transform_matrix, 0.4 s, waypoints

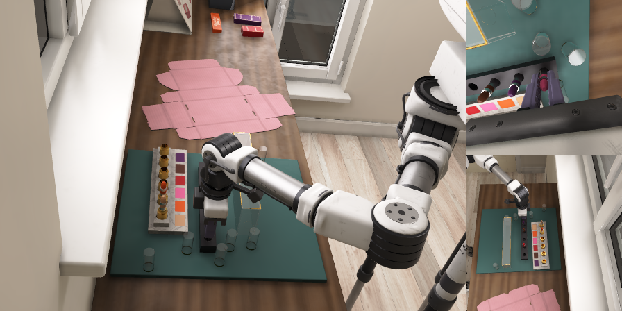R 690 72 865, 1 1 -100, 0 100 1, 13. Base. Camera 803 848 1723, -14 -76 -63, -99 7 13
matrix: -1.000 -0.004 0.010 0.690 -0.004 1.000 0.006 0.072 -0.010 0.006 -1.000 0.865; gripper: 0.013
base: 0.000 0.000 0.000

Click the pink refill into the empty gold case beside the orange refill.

matrix: -1.000 -0.004 0.010 0.692 -0.004 1.000 0.006 0.069 -0.010 0.006 -1.000 0.903; gripper: 0.000
